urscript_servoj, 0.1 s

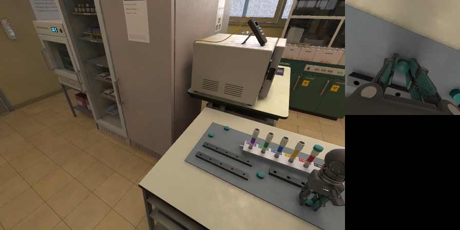R joints 152 56 -4 122 -78 -45 57, 547 -486 28, 0 0 -100, 38 93 0, 29. Torso joints 654. Base. Camera 138 10 672, 82 11 -56, 13 -99 0
servoj([2.6477, 0.9705, -0.0644, 2.1254, -1.3690, -0.7902, 0.9972])
rq_move(189)
set_torso([0.654])
set_base([0.000, 0.000, 0.0000])

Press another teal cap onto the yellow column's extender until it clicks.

servoj([2.6739, 0.9646, -0.0678, 2.1253, -1.3439, -0.8058, 0.9807])
rq_move(212)
set_base([0.000, 0.000, 0.0002])
